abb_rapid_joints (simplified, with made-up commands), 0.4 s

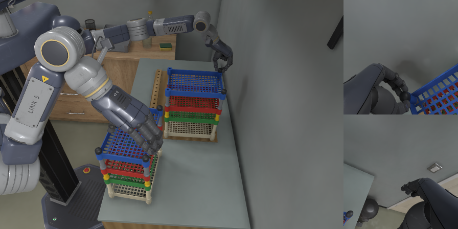R joints 29 102 -37 71 56 -113 27, 561 -209 525, 0 0 -100, 100 0 0, 96, tips 15 -12 123, 21 106 124, 4 106 125, -13 107 122, -28 104 102. L joints 42 94 -70 40 69 -69 12, 699 432 336, 1 0 -100, -97 -25 -1, 14, tips 16 -29 124, 24 -59 126, 7 -59 125, -11 -43 56, -22 -42 51. Torso joints 643. Base. Camera 733 -520 945, -19 68 -71, 95 30 4
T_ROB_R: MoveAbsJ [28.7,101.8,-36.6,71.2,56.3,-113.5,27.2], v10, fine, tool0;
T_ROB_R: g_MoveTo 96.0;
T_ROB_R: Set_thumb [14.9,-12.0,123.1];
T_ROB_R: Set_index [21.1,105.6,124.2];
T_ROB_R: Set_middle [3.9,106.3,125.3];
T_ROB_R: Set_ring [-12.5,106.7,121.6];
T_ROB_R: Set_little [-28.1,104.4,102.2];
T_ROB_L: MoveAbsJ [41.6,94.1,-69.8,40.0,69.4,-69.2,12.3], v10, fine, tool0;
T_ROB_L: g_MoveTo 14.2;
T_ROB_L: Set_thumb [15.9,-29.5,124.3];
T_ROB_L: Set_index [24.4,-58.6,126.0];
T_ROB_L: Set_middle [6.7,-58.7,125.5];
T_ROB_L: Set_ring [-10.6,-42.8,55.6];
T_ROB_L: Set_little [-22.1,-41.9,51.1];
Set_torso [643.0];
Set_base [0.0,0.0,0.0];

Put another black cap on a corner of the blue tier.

T_ROB_L: MoveAbsJ [41.6,94.1,-69.8,40.1,69.4,-69.3,12.3], v10, fine, tool0;
T_ROB_L: g_MoveTo 13.7;
T_ROB_L: Set_thumb [15.9,-28.4,124.3];
T_ROB_L: Set_index [24.4,-59.6,126.0];
T_ROB_L: Set_middle [6.5,-59.8,125.5];
T_ROB_L: Set_ring [-10.3,-42.7,55.6];
T_ROB_L: Set_little [-21.6,-41.4,51.6];
